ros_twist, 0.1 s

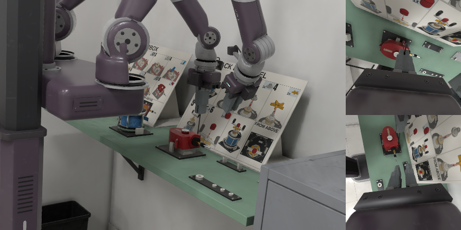R 406 -210 190, 21 57 -79, 97 -6 22, 16. L 434 -54 140, -1 1 -100, 16 -99 -1, 2. Base. Camera -615 -1272 511, 59 77 -24, 80 -59 8

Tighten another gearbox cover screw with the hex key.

right_twist: {linear: {x: 0.000, y: 0.000, z: 0.000}, angular: {x: 0.00, y: 0.00, z: 0.00}}
right_gripper: {position: 0.016}
left_twist: {linear: {x: -0.003, y: 0.002, z: 0.000}, angular: {x: -0.02, y: 0.00, z: -0.56}}
left_gripper: {position: 0.000}
cmd_vel: {linear: {x: 0.000, y: 0.000}, angular: {z: 0.00}}
